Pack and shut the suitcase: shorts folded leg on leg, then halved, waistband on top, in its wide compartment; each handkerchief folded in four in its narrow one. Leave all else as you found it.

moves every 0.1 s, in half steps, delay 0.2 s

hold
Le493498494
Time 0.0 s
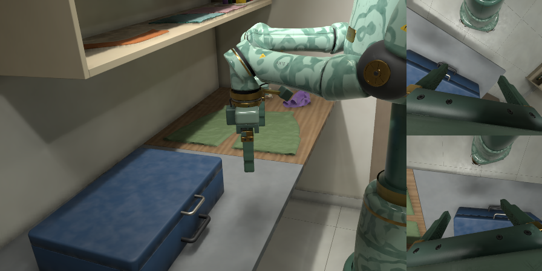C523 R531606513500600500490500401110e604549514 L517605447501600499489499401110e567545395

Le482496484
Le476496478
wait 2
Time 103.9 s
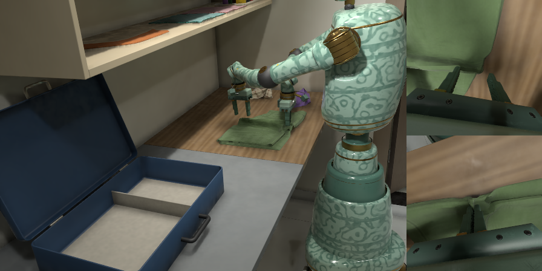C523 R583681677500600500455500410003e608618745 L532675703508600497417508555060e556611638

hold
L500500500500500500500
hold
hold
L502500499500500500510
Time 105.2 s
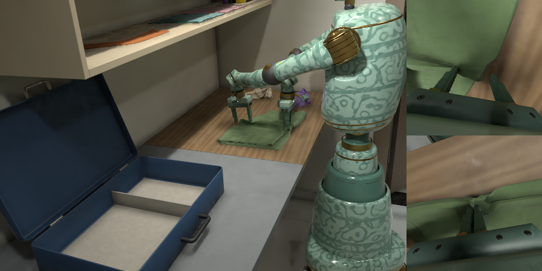C523 R583681677500600500455500410003e608618745 L533687703513599494416514552070e564610648

L498496501
L500498500
L500502500
L500504500
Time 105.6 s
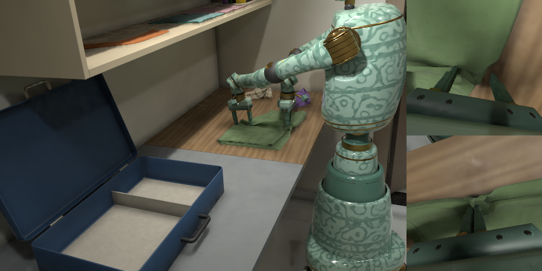C523 R583681677500600500455500410003e608618745 L533688703513599495416514552070e565610649

L500502500
L500504500
hold
L500502500500500500500
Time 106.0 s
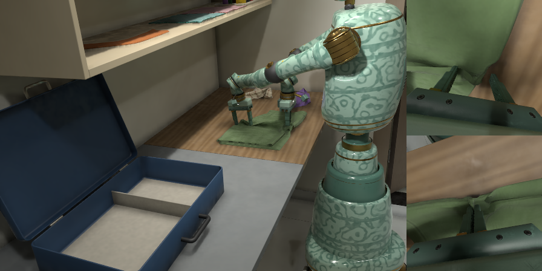C523 R583681677500600500455500410003e608618745 L533688703513599495416514552070e566610650

hold
hold
hold
L505504497501500502492
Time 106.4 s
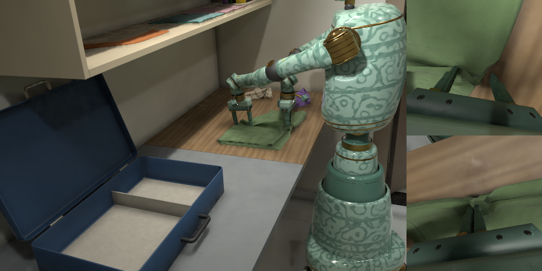C523 R583681677500600500455500410003e608618745 L533688703513599494416514552070e566609651

L511504495501500502482
L511504490
L512502492500500500490
L512504492
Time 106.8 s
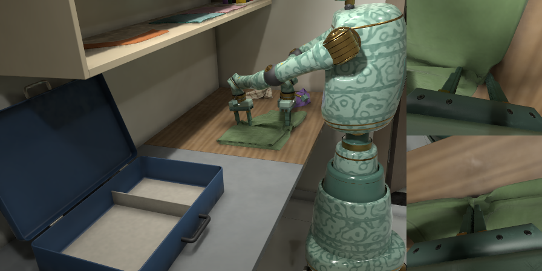C523 R583681677500600500455500410003e608618745 L535689702513599495416514552043e563613645

L510504493500500500490
L512504492500500500490
L513504490500500500490
L514506491500500500490
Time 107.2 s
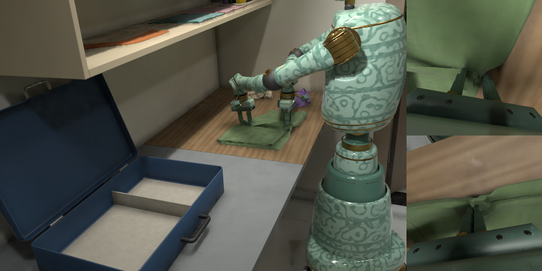C523 R583681677500600500455500410003e608618745 L537689701513599495416514552033e562616641

L512506492500500500490
L508506494500500500490
L503506496500500500492
L503506496500500500493
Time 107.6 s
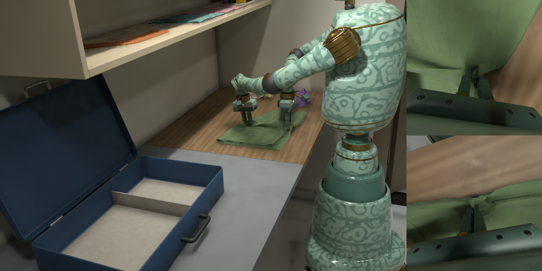C523 R583681677500600500455500410003e608618745 L539688699513599495416514552014e561618638

hold
hold
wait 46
L501496497
L501482497
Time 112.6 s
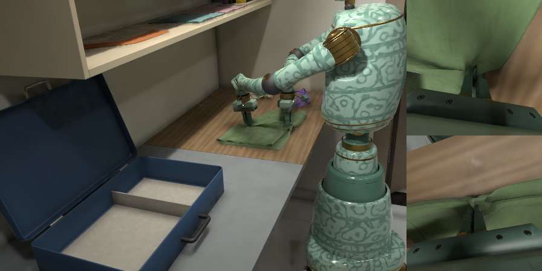C523 R583681677500600500455500410003e608618745 L539688699513599495416514552009e560618638

L499468498
L500460500
L502472499
hold
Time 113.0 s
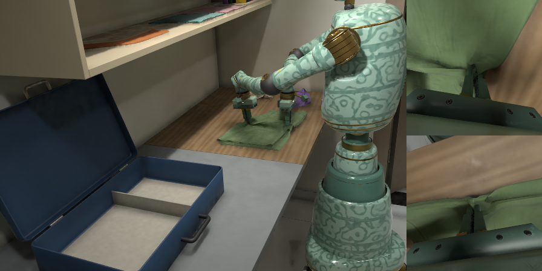C523 R583681677500600500455500410003e608618745 L539683699513599495416514552006e558618635

hold
hold
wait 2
L513502494501502506500
L523504489502502510500
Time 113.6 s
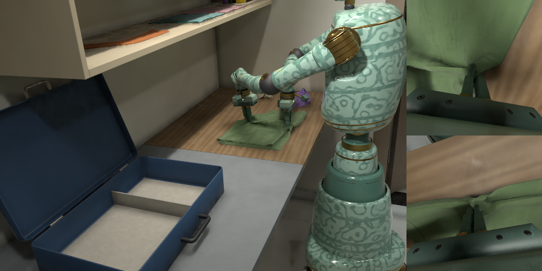C523 R583681677500600500455500410003e608618745 L539681699513599495416514552006e558617635

L528508484505504511500
L528510484505504511500
L523518489505502511500
L514524493505500511520
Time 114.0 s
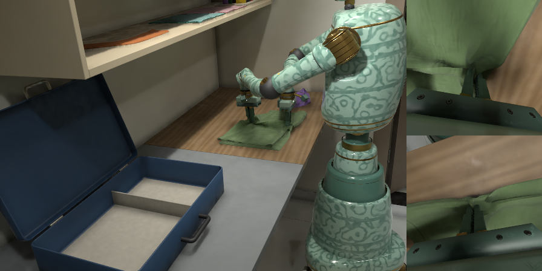C523 R583681677500600500455500410003e608618745 L543683697506600497416506555006e557623627

L507518497
hold
hold
hold
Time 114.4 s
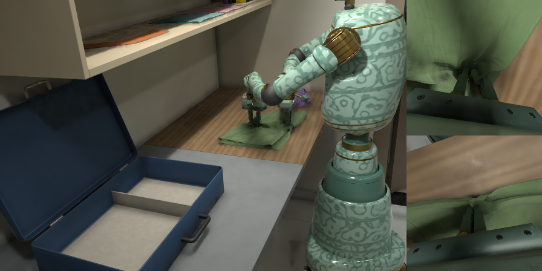C523 R583681677500600500455500410003e608618745 L546686695500600500416500555026e557625624

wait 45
L500496500500500500504
L500480500
L500460500
L499450498498500501500
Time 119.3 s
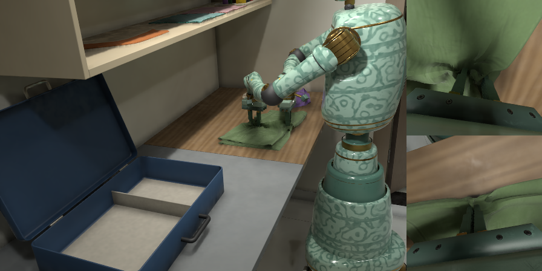C523 R583681677500600500455500410003e608618745 L546685695500600500416500555030e557625624

L495452503498500501508
L476474514
L455494526
L447504532
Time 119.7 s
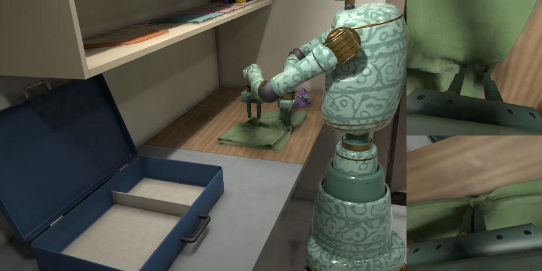C523 R583681677500600500455500410003e608618745 L543676697500600499416500555038e554621626

L448504531
L467502520
L488500508
hold
